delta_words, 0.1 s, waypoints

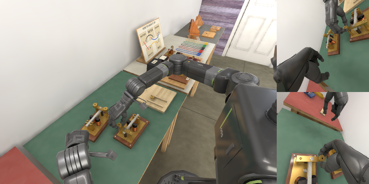R -94 610 438, 0 100 -1, -86 0 -51, 14, tips 8 32 123, 26 58 124, 8 63 125, -10 43 56, -22 42 51. L -225 550 282, -32 94 9, 15 14 -98, 25, tips 15 -19 124, 15 -74 125, 6 -44 75, -10 -40 66, -21 -39 60. Base. Camera 713, 0 66 75, 100 0 0

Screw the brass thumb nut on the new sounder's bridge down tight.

R left 1 up 1 away 2 tipaway 0 close 14t517529488i495488495m498483492r500500500l500500500 L right 0 tipaway 0 open 1t500500500i500500500m500500499r500500500l499500500 B500500500
